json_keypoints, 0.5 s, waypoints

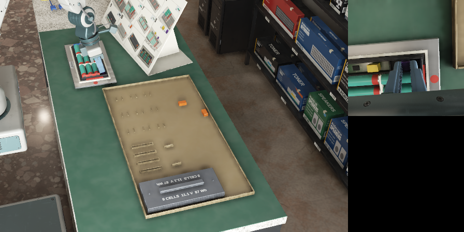R 461 191 37, 23 0 -97, -1 -100 -1, 13. Base. Camera 218 -1300 1105, 25 71 -65, 95 -30 4
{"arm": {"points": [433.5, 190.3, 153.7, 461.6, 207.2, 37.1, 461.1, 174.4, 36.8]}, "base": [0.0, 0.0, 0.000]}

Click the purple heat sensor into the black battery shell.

{"arm": {"points": [434.6, 190.8, 152.8, 462.1, 217.1, 36.1, 461.3, 165.4, 35.7]}, "base": [0.1, 0.0, 0.000]}
